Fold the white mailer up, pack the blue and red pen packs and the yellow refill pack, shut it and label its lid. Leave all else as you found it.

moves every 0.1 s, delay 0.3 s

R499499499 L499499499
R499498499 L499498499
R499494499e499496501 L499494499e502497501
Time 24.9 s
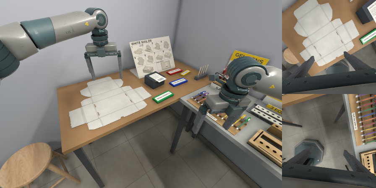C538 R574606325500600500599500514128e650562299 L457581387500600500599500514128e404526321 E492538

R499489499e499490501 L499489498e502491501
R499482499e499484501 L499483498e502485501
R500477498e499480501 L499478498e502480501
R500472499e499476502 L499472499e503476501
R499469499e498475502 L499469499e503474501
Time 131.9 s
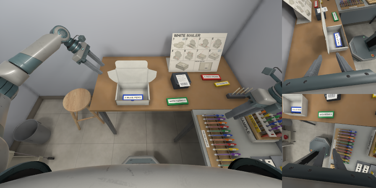C556 R601624305474597500597526502032e669548237 L439635390553585501502500400060e372583310 E499556

hold
hold
R499503499e500507502 L499503499e502503502
R499510499e500514502 L499510499e502510502
R499518499e500520503 L499519499e502518502
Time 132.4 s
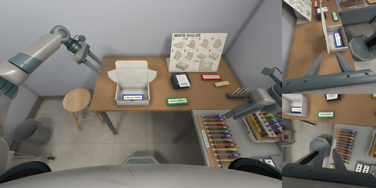C556 R601624305474597500597526502032e669548237 L439635390553585501502500400060e372583309 E499556

R500526499e500523503 L500526499e502524502
R500529499e500525503 L500529499e502527502
R499529499e500527503 L500529499e502528502
R499526499e500528503 L499526499e502528502
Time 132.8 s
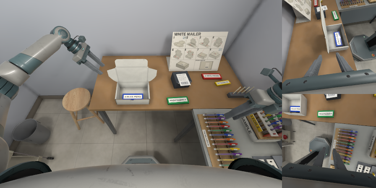C556 R601625305474597500597526502032e669548237 L439636390553585501502500400060e372582310 E499556

R499525499e500528503 L499525499e502527502
R500525499e500527502 L499525499e502527502
R500525499e500527502 L500526499e502527502
R500526499e500527502 L500527499e502527502
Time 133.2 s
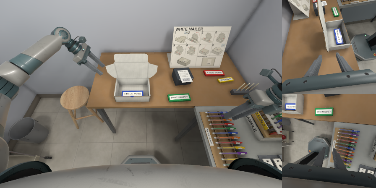C556 R601625305474597500597526502032e669547237 L439637390553585501502500400060e372582309 E499556

R499525499e500527502 L499525499e502526502
R499522499e500525502 L499521499e501524502
R499515499e500523502 L499514498e501520502
hold
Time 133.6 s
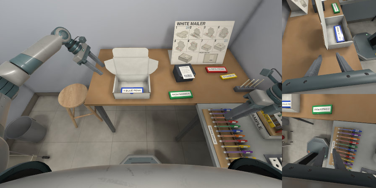C556 R601625305474597500597526502032e669549237 L439637390553585501502500400060e372583310 E499556

L500501499
hold
hold
hold
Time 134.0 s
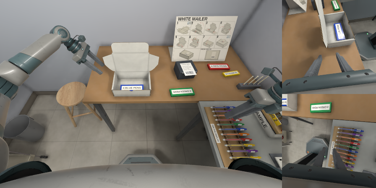C556 R601624305474597500597526502032e669549237 L439635390553585501502500400060e372583309 E499556

L499500499
hold
L499499497 B501500500
L499499495 B504500500
L500500493 B506500500
L500500491500501500500 B508500500
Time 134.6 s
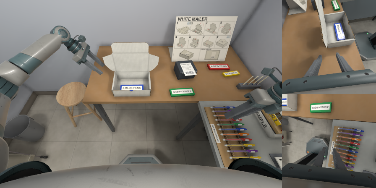C556 R601624305474597500597526502032e669549237 L439636390553585501502500400060e372583310 E499556

L500500488 B510500500
L499499485 B512500500
L499500483 B513500500
L500500482 B514500500
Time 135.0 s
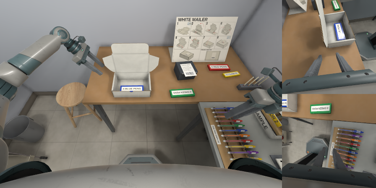C556 R601624305474597500597526502032e669549238 L439636388553585501502500400060e370583309 E499556

L500499481 B515500500
L500499481 B516500500
L500499480 B517500500
L500499480 B516500500
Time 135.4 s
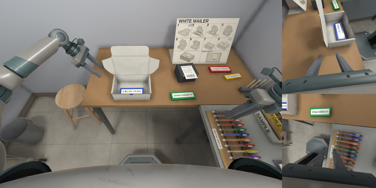C556 R601624305474597500597526502032e669549238 L439636382553585501501500400060e367584305 E499556

L499499481 B515500501
L500499481 B515500501
L499499482 B514500500
L500499484 B512500500
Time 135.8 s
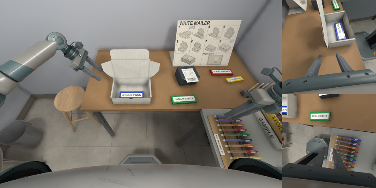C556 R601624305474597500597526502032e669549238 L439636375553585501501500400060e363584300 E499556

L500499486 B511500500
L500499488 B509500500
L500500490 B507500500
L500500493 B504500500
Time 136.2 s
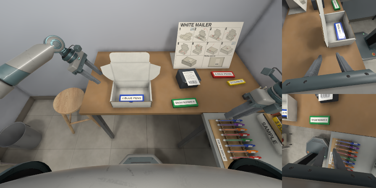C556 R601624305474597500597526502032e669549237 L439636370553585501501500400060e361584296 E499556

L500499495 B502500500
hold
hold
L499499499
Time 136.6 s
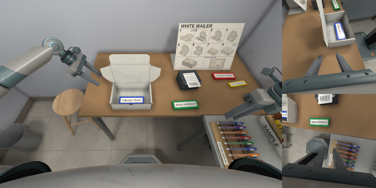C556 R601624305474597500597526502032e669549237 L439636367553585501501500400060e359584294 E499556

hold
hold
hold
R506501512500493498500 L500483499
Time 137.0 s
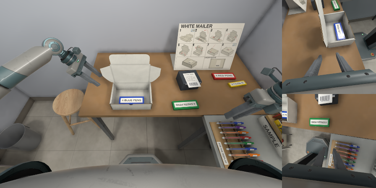C556 R601624305474597500597526502032e669549238 L439636367553585501501500400060e359584294 E499556

R514502526500486496503 L500465499
R523505543500478494500 L500444499
R528506553500473493509 L500435499
R532507558500470492500 L500437499
R533506560501468491506 L500448498
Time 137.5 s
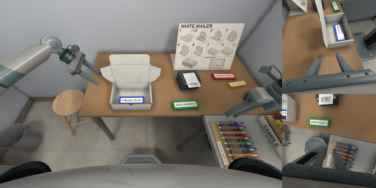C556 R604625311477597497597523511035e669549246 L439629367553585501501500400060e358581295 E499556

R533506562501468491500 L500467498
R533506563501468491507e483501560
R534507563501468490500e480501558
R534506563501468490506e478498556
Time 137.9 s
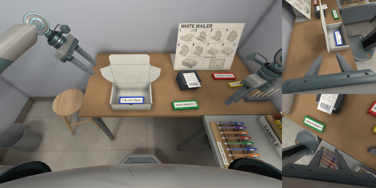C556 R613627328486599491590517541047e666551262 L439610366553585501501500400060e358574297 E499556

R534506563501467490500
R534505564502467490506
R534505564502467490500
R534505565502468490507
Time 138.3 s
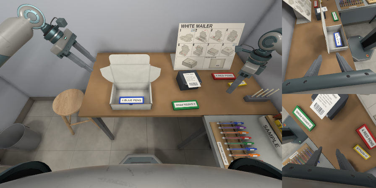C556 R625630350500599488569509572060e660551281 L439606366553585501501500400060e358573298 E499556

R534505565501468491500
R533505563501469491506
R528504554502473492500e471504537
R522503542502479493503e476501527
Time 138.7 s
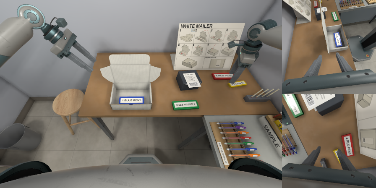C556 R636632373514599491536503593073e651552298 L439606366553585501501500400060e358573298 E499556

R514500525502487495500
R507499512
hold
hold
